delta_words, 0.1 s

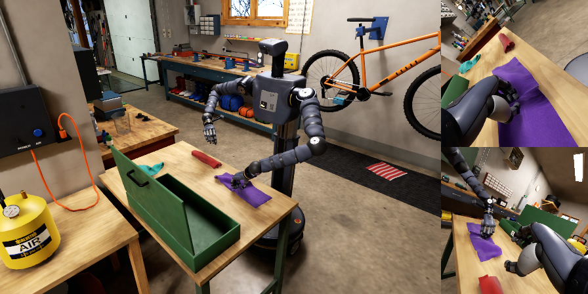R -54 758 1521, 23 78 -58, -3 -59 -81, 46, tips 15 17 124, 21 77 125, 4 78 126, -13 78 122, -27 80 110. L 98 913 1240, -3 100 4, 66 5 -75, 9, tips 16 -41 120, 21 -62 123, 4 -68 124, -13 -66 122, -28 -68 109. Base. Camera 926, -1 46 89, 100 2 0

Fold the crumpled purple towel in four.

R right 0 open 1t500500500i500499500m500499500r500500500l500500500 L right 1 down 7 tipaway 0 open 8t499506502i500497501m500501501r500502500l500502500 B500500500
